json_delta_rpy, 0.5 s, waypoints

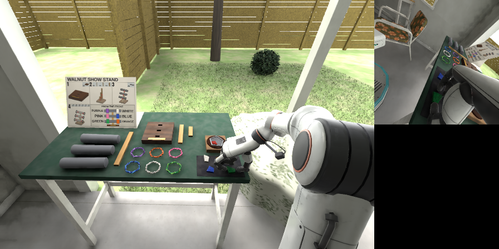R 540 -15 5, 0 0 -100, 7 100 0, 23, tips 23 36 155, 24 98 156, 9 62 105, -14 57 94, -30 55 84. Base. Camera 29 160 618, 81 4 -58, 5 -100 0

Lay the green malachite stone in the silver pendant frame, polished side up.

{"arm": {"position": {"x": 0.3, "y": 0.2, "z": 0.3}, "grip": 0.10, "thumb": {"thumb_x": 1.0, "thumb_y": 4.9, "thumb_z": 0.0}, "index": {"index_x": 0.6, "index_y": -9.4, "index_z": 0.8}, "middle": {"middle_x": 0.0, "middle_y": 0.0, "middle_z": 0.1}, "ring": {"ring_x": -0.1, "ring_y": 0.0, "ring_z": 0.2}, "little": {"little_x": 0.3, "little_y": 0.0, "little_z": 0.0}}, "base": {"forward": -0.2, "left": 0.0, "turn_left": 0.0}}
